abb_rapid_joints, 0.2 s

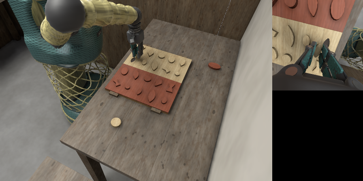R joints 139 34 53 139 -74 -62 10, 481 -84 64, 13 -5 -99, -97 18 -13, 20. Torso joints 475. Base. Camera 754 -955 852, -19 59 -78, 95 31 0
MoveAbsJ [138.8,34.1,52.9,139.0,-73.5,-61.8,9.8], vmax, fine, tool0;
g_MoveTo 19.9;
Set_torso [475.4];
Set_base [0.0,0.0,0.0];

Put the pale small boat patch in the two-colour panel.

MoveAbsJ [139.3,34.1,52.8,141.2,-73.6,-61.3,12.3], vmax, fine, tool0;
g_MoveTo 0.0;
